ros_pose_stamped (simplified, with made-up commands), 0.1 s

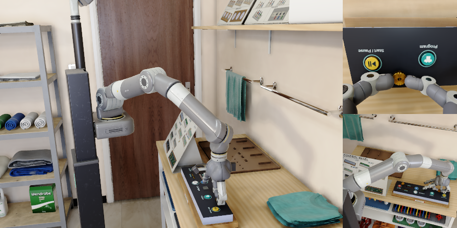R 354 -652 73, 1 5 -100, 24 97 5, 16, tips 0 -21 158, 30 125 157, 0 18 160, -30 125 156. Base. Camera -190 -1717 738, 31 92 -26, 94 -33 -4
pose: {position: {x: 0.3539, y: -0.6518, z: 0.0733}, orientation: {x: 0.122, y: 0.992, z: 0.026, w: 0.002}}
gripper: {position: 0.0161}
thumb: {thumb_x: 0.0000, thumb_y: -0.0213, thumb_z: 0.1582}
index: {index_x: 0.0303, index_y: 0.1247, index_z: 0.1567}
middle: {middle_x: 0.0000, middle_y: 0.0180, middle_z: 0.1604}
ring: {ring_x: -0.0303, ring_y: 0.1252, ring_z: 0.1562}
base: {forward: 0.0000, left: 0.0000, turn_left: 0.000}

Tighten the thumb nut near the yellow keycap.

pose: {position: {x: 0.3539, y: -0.6520, z: 0.0731}, orientation: {x: 0.127, y: 0.992, z: 0.026, w: 0.002}}
gripper: {position: 0.0009}
thumb: {thumb_x: 0.0000, thumb_y: -0.0213, thumb_z: 0.1572}
index: {index_x: 0.0303, index_y: 0.1242, index_z: 0.1569}
middle: {middle_x: 0.0000, middle_y: 0.0150, middle_z: 0.1584}
ring: {ring_x: -0.0303, ring_y: 0.1242, ring_z: 0.1572}
base: {forward: 0.0000, left: -0.0001, turn_left: 0.000}
